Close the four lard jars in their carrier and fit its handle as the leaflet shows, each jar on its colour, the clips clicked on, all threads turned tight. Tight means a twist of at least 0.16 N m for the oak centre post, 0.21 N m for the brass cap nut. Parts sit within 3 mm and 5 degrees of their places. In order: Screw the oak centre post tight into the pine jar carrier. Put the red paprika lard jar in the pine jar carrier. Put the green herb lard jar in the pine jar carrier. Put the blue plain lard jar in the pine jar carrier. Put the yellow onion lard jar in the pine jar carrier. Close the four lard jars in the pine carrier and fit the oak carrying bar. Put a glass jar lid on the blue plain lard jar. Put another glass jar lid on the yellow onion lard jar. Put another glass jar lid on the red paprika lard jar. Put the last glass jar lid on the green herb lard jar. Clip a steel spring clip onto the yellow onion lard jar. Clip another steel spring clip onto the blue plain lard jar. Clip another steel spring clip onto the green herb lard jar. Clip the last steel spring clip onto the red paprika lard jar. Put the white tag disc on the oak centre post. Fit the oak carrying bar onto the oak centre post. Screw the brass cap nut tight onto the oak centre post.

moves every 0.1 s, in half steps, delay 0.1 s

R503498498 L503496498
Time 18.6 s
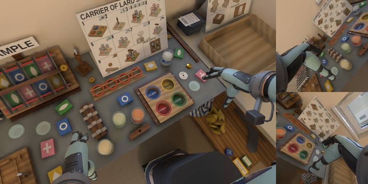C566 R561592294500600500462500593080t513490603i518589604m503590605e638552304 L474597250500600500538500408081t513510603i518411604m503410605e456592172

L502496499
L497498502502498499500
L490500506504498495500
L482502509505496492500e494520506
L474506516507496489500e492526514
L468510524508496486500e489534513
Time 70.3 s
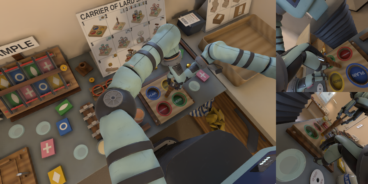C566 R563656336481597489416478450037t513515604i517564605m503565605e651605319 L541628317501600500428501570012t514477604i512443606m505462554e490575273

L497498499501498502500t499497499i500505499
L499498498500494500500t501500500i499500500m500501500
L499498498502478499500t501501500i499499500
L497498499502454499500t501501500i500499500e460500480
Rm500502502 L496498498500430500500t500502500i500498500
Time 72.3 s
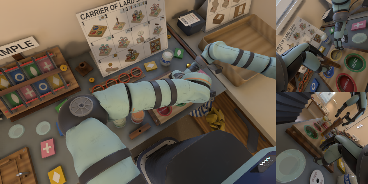C566 R563655335481597489416478450036t513515604i517564605m503564605e651605319 L541628317500600500515500401022t513484604i512437606m505462567e476569267

Lm500500498
Lt500498500i501504499m500501496
L502498499501502502500t500495500i501507499
L502498499503504501500i500506500
L502496499502506499500t500496500
L502496499500506500500t500496500i500498500
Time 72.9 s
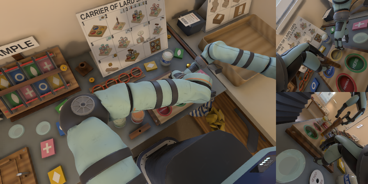C566 R563655335481597489416478450036t513515604i517564605m504564605e651605319 L541628317499600501515501401016t513481604i513441605m505463563e477569267

R501506497 L503498498500506500500t500496500
L503498498500512500500t500497499i501506499
R501508497 L502496499500532500500t500494498i501511498m500500497
L501496497501554502500t500491497i501513497
L501498497501578502500t500492498i501509498
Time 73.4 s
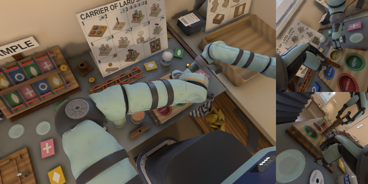C566 R563655335481598489416478450036t513515604i517564605m503563605e651605319 L541628317500600500501500400013t513478604i513443605m505463562e474569265

L501498497500594500500t500494499i501507499m500500497
L498496497500596500500t500493498i501508498
Rm499503501 L499496498500594500500t499491498i501510497
L498496501501592502500i501511497m500500497
L498496501503592501500
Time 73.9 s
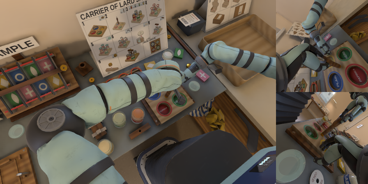C566 R563655335481597489416478450036t513515604i517564605m503564605e651605319 L541629317499600500426499433012t514478604i513443605m505462560e467565260

R499506498 L497496499502596499500m500500497
L497496499499600498500
Rm500502502 L497498499500602500500
R499508498i501499500 L499498498500604500500t497491498m500500498
L499496498501594502500
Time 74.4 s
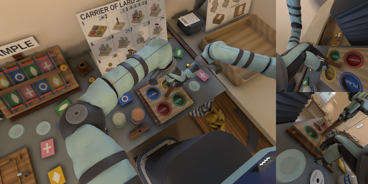C566 R563656335481598489416478450036t513515604i517564605m503564605e651605319 L541628317501600500402501519013t515478604i513443605m505462557e476574266

Rm500502502 L497498499501576502500
L497496499499550503500m500500498
Rm500501502
L496498498501506502500t498493498i501509498m500500498
Lt498495499i501508499
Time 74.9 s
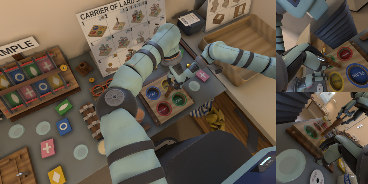C566 R563656336481597489416478450036t513515604i518564605m503564605e651605319 L541628317501600499428501570013t513478604i513443605m505462555e491574274

Lt498494499i501509498
L497496499500496500500t500497499i501504499
Ri499500500 L496498498500492500500t501500500i500500499m500500501
L498498497500480500500t500501500i500499500e482516490
L499498498500460500500t500502500i500499500
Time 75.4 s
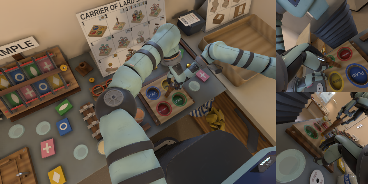C566 R563656335481597489416478450036t513515604i518563605m504564605e651605319 L541628317501600500427501568014t513478604i513442605m505462554e490574274

L498498497500438500500t500502500i500498500
L498498497502420499500t501503500i500497500
L498498497502410499500t501503500
L498498497501408497500m500500499
L499496498501408497500
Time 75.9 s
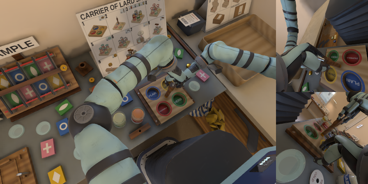C566 R563656335481597489416478450036t513515604i517563605m504564605e651605319 L541628317499600501401499513019t513482604i513439605m505462555e476578265

L500498496501408497500t500501500
L501498494501408497500
L501496494501408497500
L502496496499408498500
L504498495500408500500
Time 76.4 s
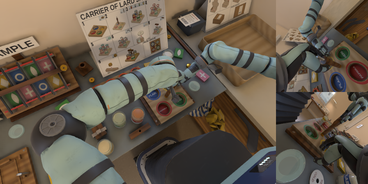C566 R563656335481597489416478450036t513515604i517563605m504564605e651605319 L541628317499600500428500431020t513483604i513438605m505462554e466569259

L505498497503408501500
L503498498503406501500
Rm499502502 L503498498503416501500
L503496498503432501500m500500501
L503496498501456502500
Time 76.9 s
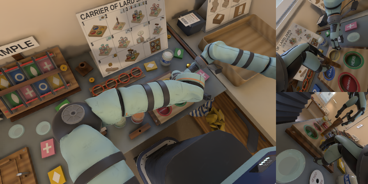C566 R563656335481597489416478450036t513515604i517563605m504563605e651605319 L541629317500600500505500400020t513483604i513438605m505462554e474572265

Lm500501500
L502498499501496502500
hold
Lt499500500i500501500m501501502
Lt499496500i500505500m500501508
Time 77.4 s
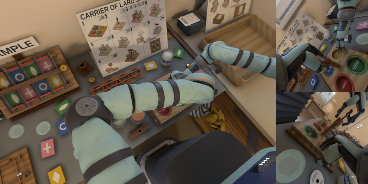C566 R563656335481597489416478450035t513515604i517563605m503563605e651605319 L541628317500600501524501403020t513483604i513438605m505462555e478572268

L502498499498504501500
L503498501498506501500t500496500i500505500
L503498501500506500500t500496500i500501500
Rm500503502 L502498499500506500500t500501500i500503499
L503500498500508500500t501497499i501507498m501500500
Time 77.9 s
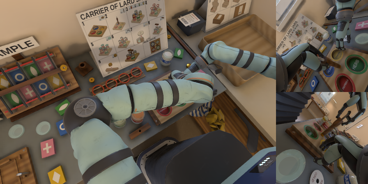C566 R563656335481597489416478450035t513515604i517563605m503563605e651605319 L541628317500600500521500402014t513479604i513441606m505464562e477572267

L502500499500522500500t500493498i501511497m500500498
L502498499500546500500t501490498i502512497m500500497
L503498498500572500500t500491498
L501498497500592500500t500492498i501509498m500500497
L501498497500602500500t500493499i501508499
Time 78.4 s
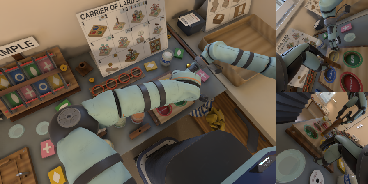C566 R563656335481597489416478450036t513515604i517563605m504564605e651605319 L541629317500600500477499403012t513478604i513444605m505463559e471573263

L501498497501602502500i501509498m500500497
L499498498501600502500t500491498i501511497e497488499
L498498501500600500500m500500497
L498498501502602499500
Ri501500500 L497498499502604499500m500500497
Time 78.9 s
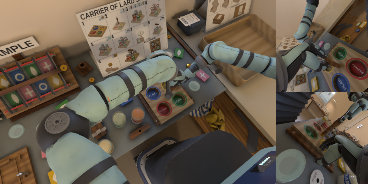C566 R563656335481597489416478450036t513515604i517564605m503564605e651605319 L541629317499600500407499464012t515478604i512444605m505463556e468571260

L497498499500606500500
L499498498500608500500
L499498498500600500500t497492498m500499498
L497498499501582502500
L497498499502556503500
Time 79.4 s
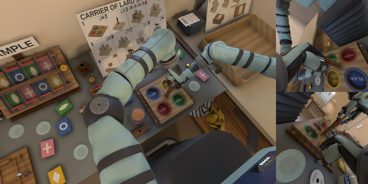C566 R563656335481597489416478450036t513515604i518564605m504564605e651605319 L541628317502600500417501556012t515478604i512444605m505462553e484577270

L497498499501528502500
L497498499501508502500
hold
hold
L497498499501496502500t498495499i501506499
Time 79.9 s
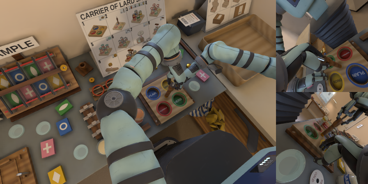C566 R563656335481597489416478450036t513515604i518564605m503564605e651605319 L542628317501600500428501570012t514478604i512444605m505462553e491576274

L497498499501490502500t500499500i500501500
L496498498501468502500t500501500i500499500
L497498499500444500500t500502500i500499500e450502476
L497498499500422500500t500502500i500498500
Ri499500500m499502503 L498498497500404500500t500503500i500498500
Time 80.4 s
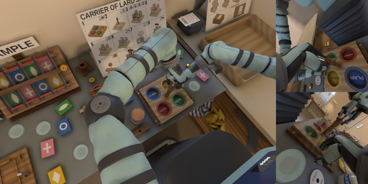C566 R563656336481597489416478450036t513515604i518564605m504564605e651605319 L542628317500600501410500543015t514480604i512442605m505462552e485576271

L498498497500394500500i500497500
L498498497502394499500t500503500i500497500m500501504
Rm499502502 L498498497502398499500
L500498496501402497500m500501503
L503498493501406497500m500500502e490486492
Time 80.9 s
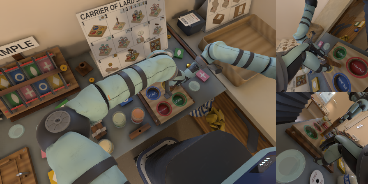C566 R563655335481597489416478450036t513515604i517564605m503563606e651605319 L541629317498600500414498449020t514483604i512438605m505463556e468570261

Rm500503502 L504498495501406497500e504524500
L503496498502402499500
L503496498503396501500
R502508499 L504496500503404501500
L504496500504424502500m500500499
